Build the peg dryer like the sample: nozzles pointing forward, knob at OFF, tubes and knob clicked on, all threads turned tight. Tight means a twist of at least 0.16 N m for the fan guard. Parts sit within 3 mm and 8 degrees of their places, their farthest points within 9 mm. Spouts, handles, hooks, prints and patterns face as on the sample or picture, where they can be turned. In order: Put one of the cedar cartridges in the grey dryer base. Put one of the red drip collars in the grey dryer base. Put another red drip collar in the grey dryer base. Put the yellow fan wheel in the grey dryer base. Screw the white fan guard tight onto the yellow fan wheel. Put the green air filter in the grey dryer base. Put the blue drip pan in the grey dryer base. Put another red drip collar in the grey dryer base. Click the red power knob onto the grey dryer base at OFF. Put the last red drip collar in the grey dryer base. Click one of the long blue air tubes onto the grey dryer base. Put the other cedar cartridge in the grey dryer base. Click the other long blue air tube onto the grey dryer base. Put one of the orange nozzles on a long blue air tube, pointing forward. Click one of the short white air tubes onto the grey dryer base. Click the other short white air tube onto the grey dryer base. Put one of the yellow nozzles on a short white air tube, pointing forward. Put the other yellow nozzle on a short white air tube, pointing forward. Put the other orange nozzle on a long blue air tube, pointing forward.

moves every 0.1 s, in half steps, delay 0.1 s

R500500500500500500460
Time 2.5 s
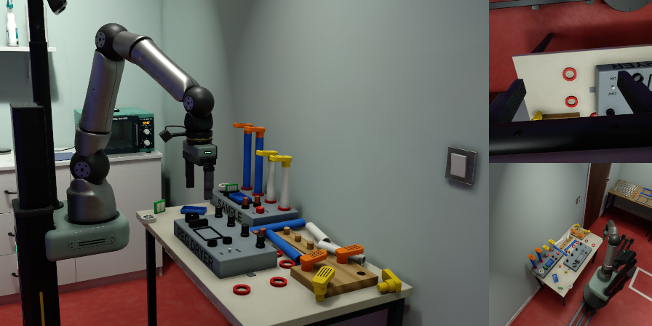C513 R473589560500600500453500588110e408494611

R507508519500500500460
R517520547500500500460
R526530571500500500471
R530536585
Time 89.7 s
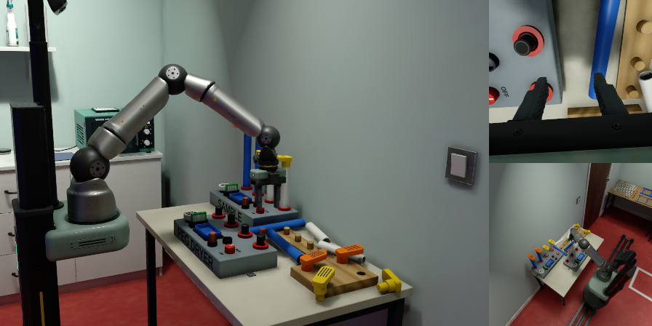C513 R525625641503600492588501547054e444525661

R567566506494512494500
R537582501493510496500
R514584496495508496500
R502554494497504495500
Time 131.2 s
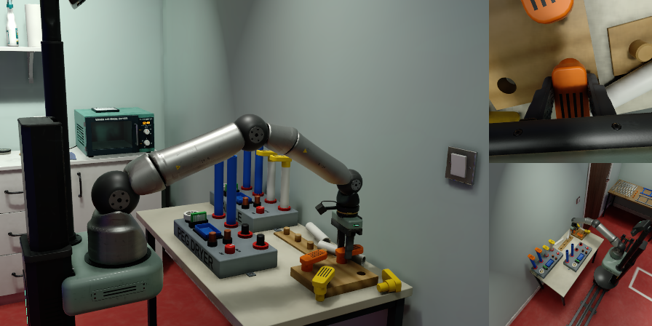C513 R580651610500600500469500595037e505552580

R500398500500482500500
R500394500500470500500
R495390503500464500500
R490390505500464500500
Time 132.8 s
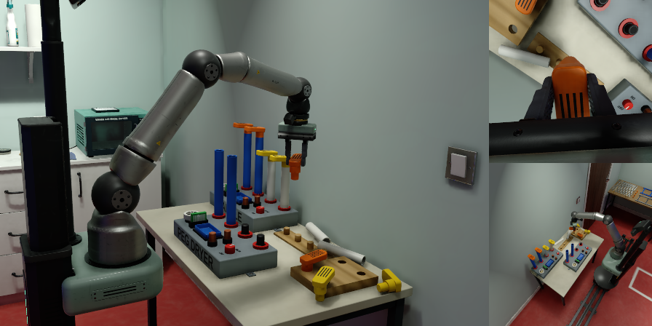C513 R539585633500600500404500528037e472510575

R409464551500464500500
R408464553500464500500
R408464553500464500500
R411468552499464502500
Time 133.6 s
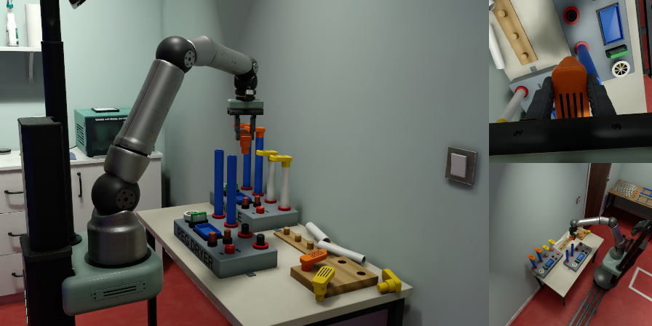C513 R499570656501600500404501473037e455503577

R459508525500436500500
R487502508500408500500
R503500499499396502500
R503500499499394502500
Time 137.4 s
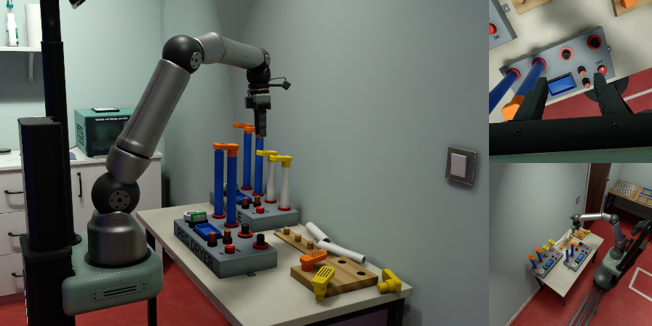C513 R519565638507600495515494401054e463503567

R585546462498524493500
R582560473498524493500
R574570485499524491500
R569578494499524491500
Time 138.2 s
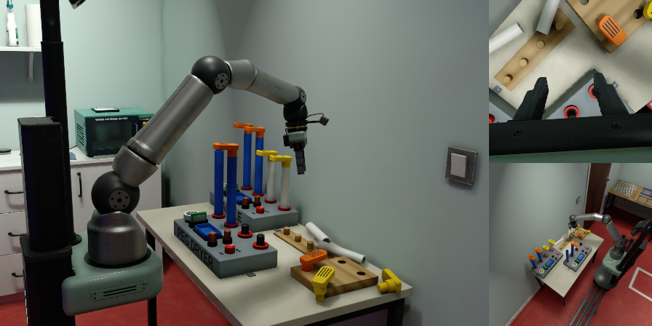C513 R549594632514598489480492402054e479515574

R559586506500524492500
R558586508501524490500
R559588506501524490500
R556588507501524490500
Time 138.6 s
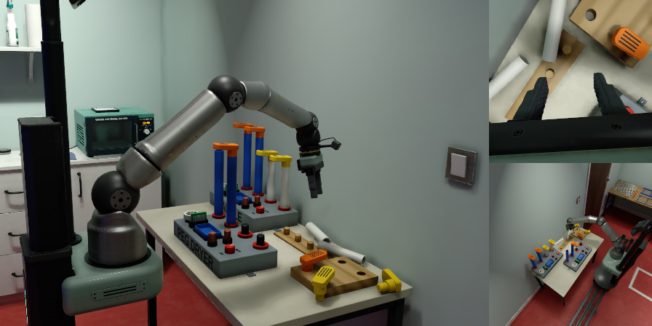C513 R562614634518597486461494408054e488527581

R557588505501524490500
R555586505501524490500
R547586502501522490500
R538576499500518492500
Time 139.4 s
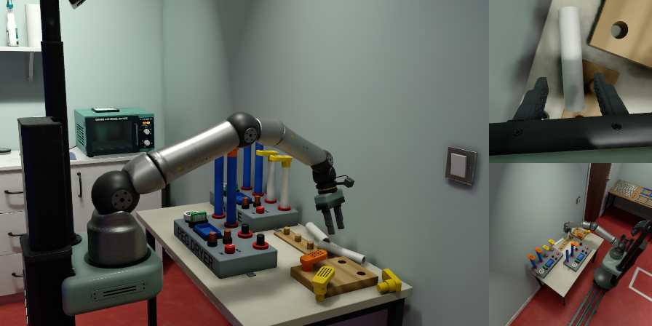C513 R578641634524595482439500420054e499552591

R501502498503502499485
R507516485511502493500
R515534471518502489500
R521548473518504489500
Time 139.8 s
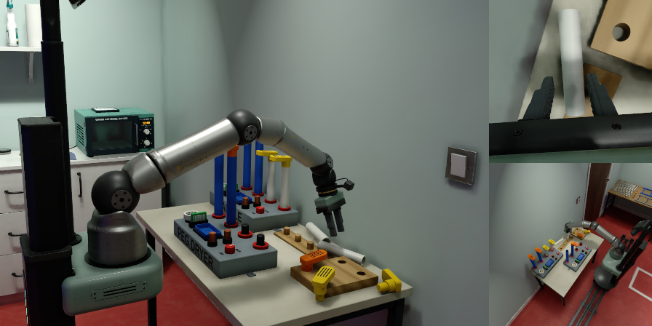C513 R579644632527595487439507421039e499550590

R522556484516502490500
R519560493
R518554495503500499500
R515542498
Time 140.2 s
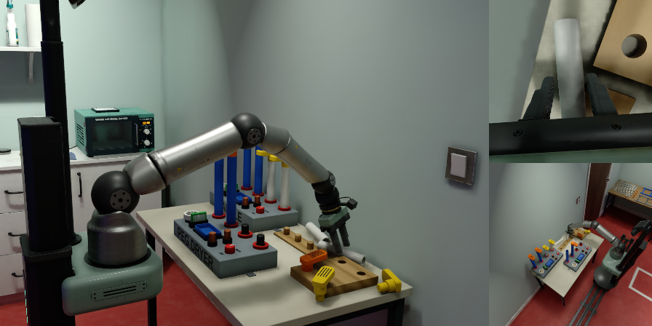C513 R584656629532595495438517423039e502552586

R511528497
R505514497
hold
hold
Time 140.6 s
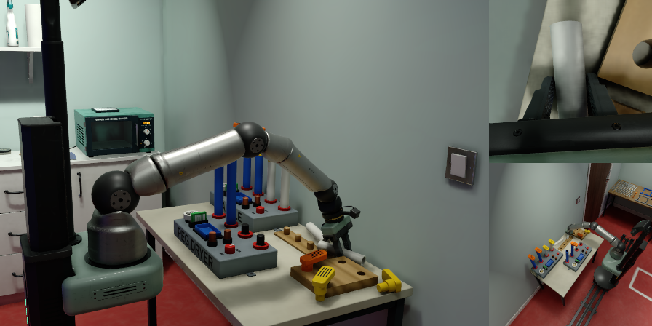C513 R586661629532595495438517423039e504558586

R499500502500500500483
hold
R500500500
hold
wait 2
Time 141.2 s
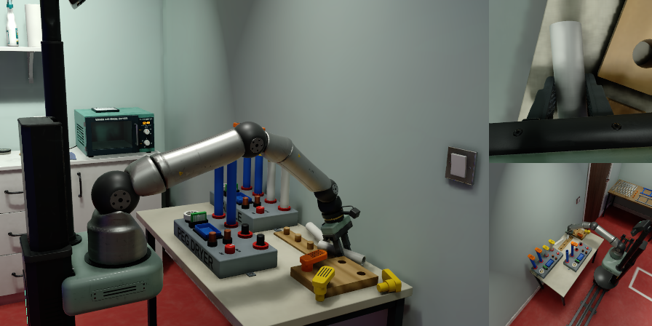C513 R586661629532594495438517423033e504558586

R492466500504500508500
R480434496509498518500
R463422491515496526500
R447430488518496531500
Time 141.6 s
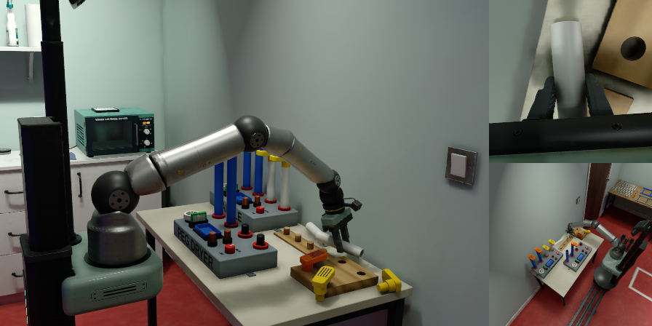C513 R583652628524597499438515423033e504553582

R438430485516494534500
R433432481518494535500
R431436480518494535500
R429438480518494535500
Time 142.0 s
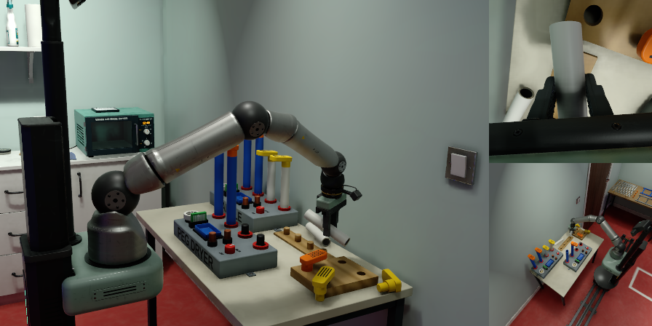C513 R569638624500599513437510423033e504542568

R426440483518494535500
R423440484520496536500
R419442489520496536500
R418446495520494536500
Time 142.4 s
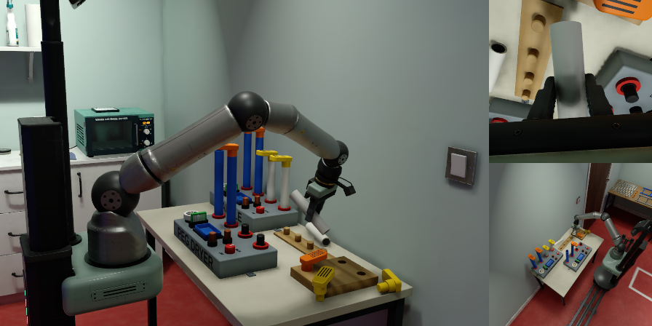C513 R553624621475593526438506421033e503535554

R415452505521494534500
R410460514521494534500
R409470524521494534500
R410480535521496534500
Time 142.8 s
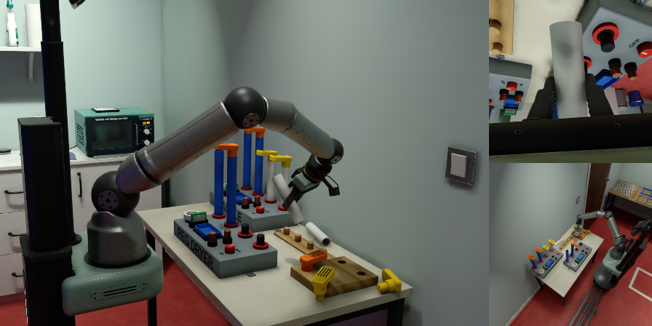C513 R534615622452579538441503419033e501532545

R413490542521496534500
R417498550521496534500
R421504551521496534500
R424510549521496534500
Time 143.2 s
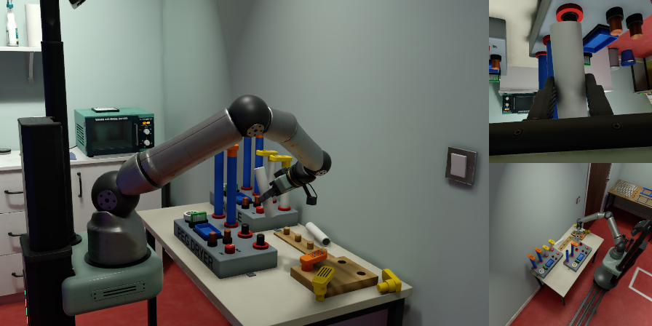C513 R515613632433558547443501418033e504536541

R432522544521496532500
R442530536518498529500
R466522521511498518500
R489508507
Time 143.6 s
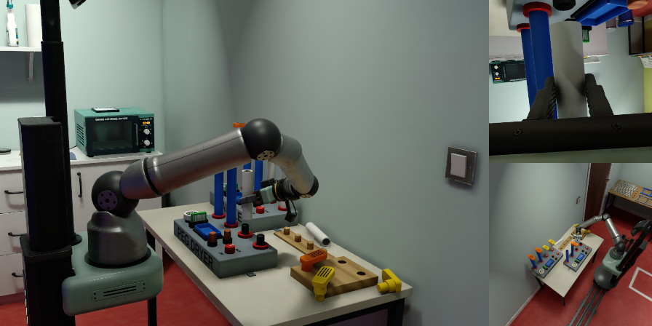C513 R501618641421535551445500416033e511550542

hold
hold
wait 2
R503500499
R503502499
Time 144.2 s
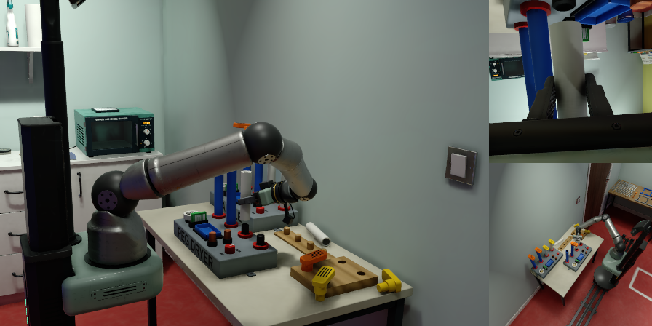C513 R501618641421534551445500416033e512552542

hold
hold
hold
R498514499
R499528497
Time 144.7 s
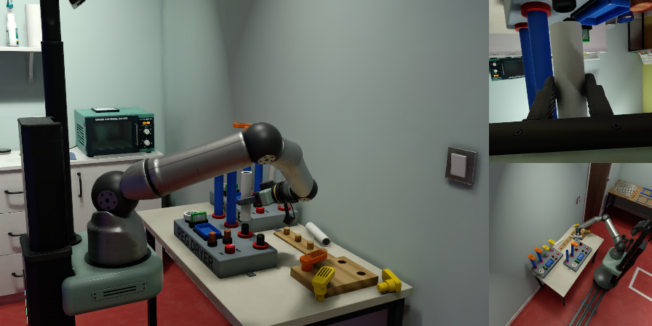C513 R501619641421534551445500416033e512552542

R501532498
R500530500501500498500
R499534502
R500534500
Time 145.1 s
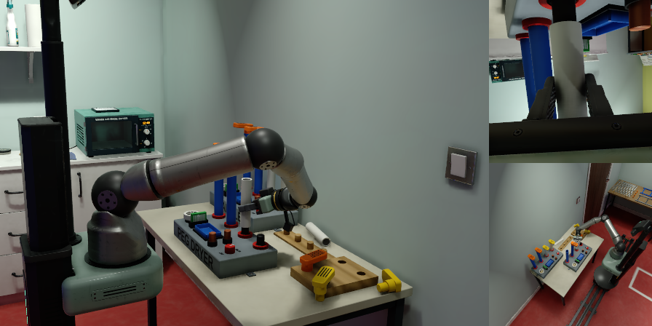C513 R501625641421534551445501416033e514556542

R500522500
hold
hold
hold
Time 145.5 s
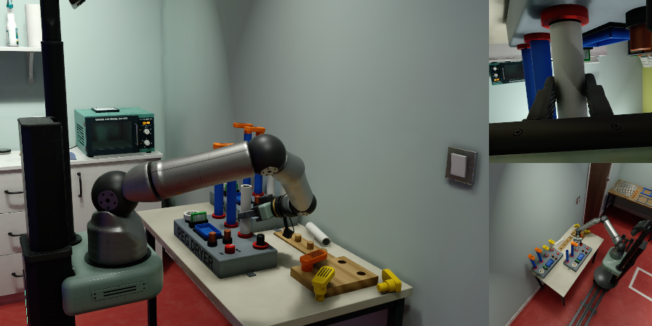C513 R501630641421534551445501416033e515559543

R500510500
R500520500
R500522500
R500526500
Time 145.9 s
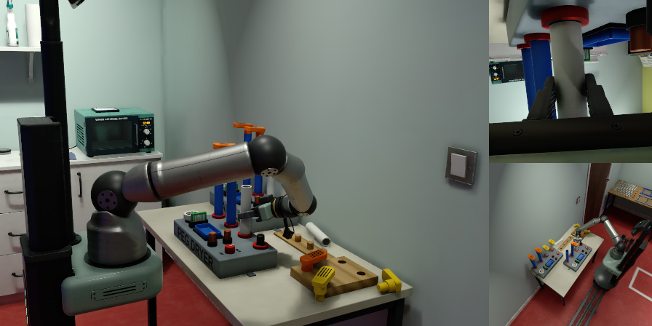C513 R501630641421533552446501416033e515560543

hold
hold
R500512500
R499498502e495484503
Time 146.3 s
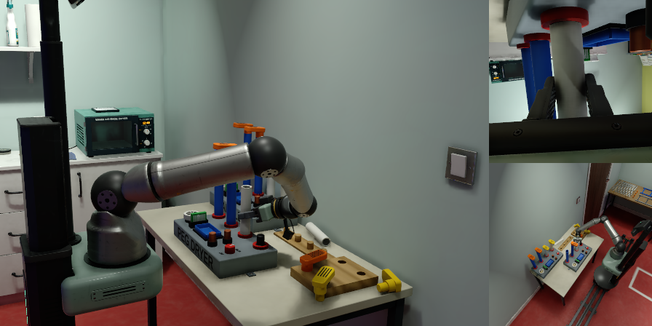C513 R501630641421533552446501416033e515561543

R500496500e496486501
Re497492501
hold
hold
R501496498500500500512
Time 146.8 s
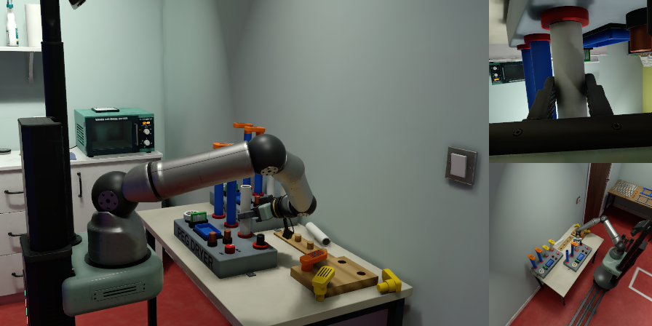C513 R501630641421534551445500416033e514559544

hold
hold
hold
R505498497
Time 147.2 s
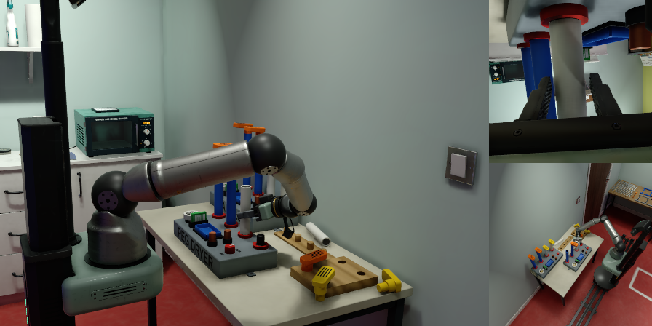C513 R501630641421534552445501416045e514559543

R526488483
R554480467499502497500
R575480463495508494500
R583486469491514489509
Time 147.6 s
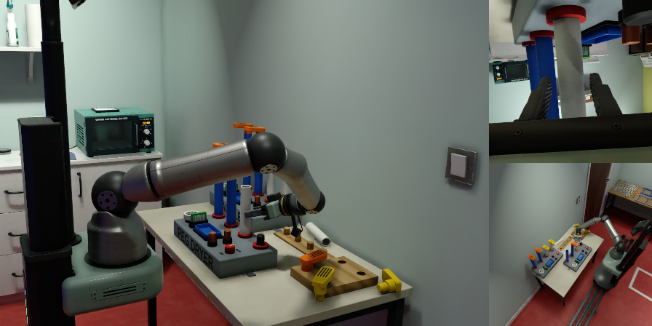C513 R509627636422535552444501417045e514558541

R588502486488520486500
R589516503486524483500
R590524514486528483500
R589526517489530482500
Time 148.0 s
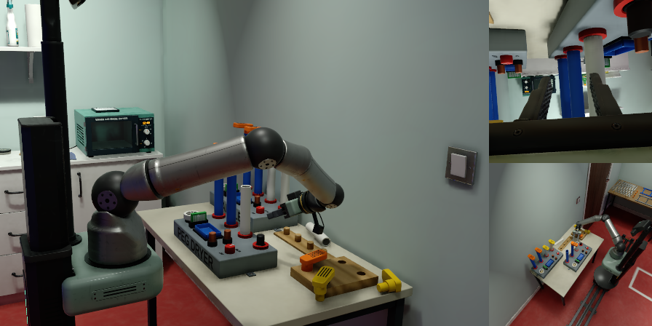C513 R529628634436548560432500427052e513555540

R590528520491530482500
R590530522490530484500
R589530524494532486500
R586532525497534484500
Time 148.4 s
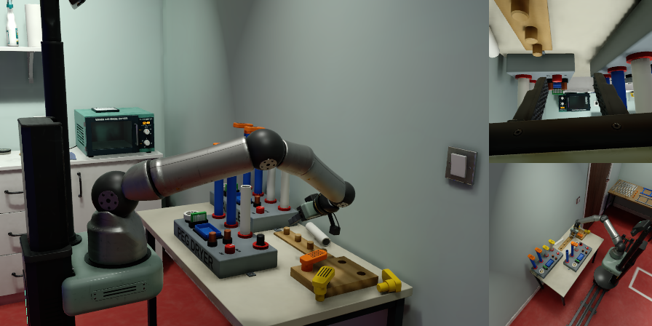C513 R548634638457560568417504444054e514556544

R586532527498534485500
R583534530500534487500
R575538536502532488500
R561538538502530488500
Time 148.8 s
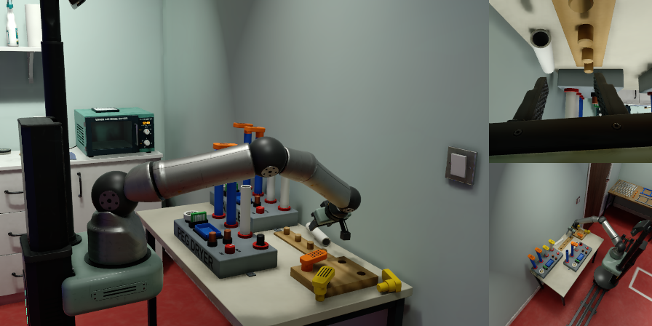C513 R567641644481563575407513466054e515562549

R534524525502518492500
R510510509
R501502503501502498500
R499500502
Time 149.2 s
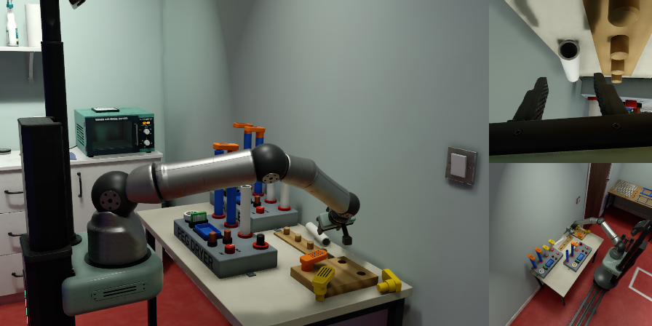C513 R573645649492563577404517476054e516567552

hold
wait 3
R497500501
hold
hold
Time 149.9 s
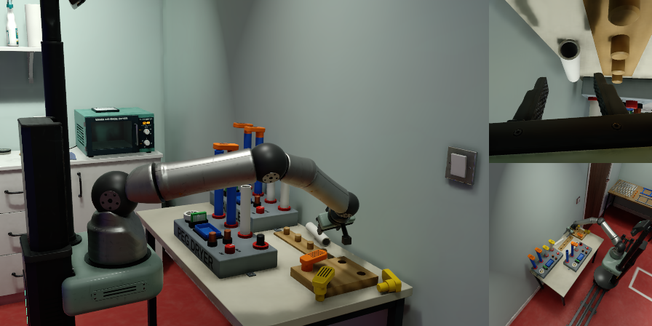C513 R573645649493563577404518477054e516566552

hold
R497514529
R493528556
R492540567
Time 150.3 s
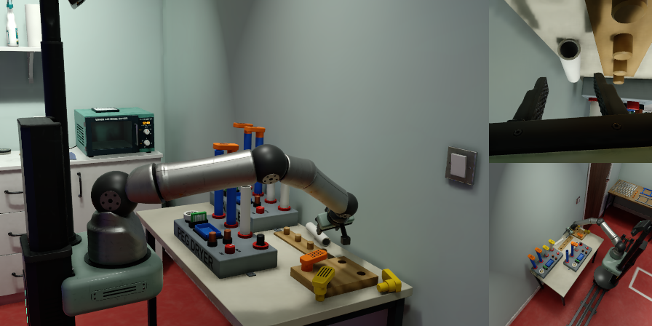C513 R573647653493563577404518476054e516568553

R495544557500500500500
R495542549
R495536542
R498526533
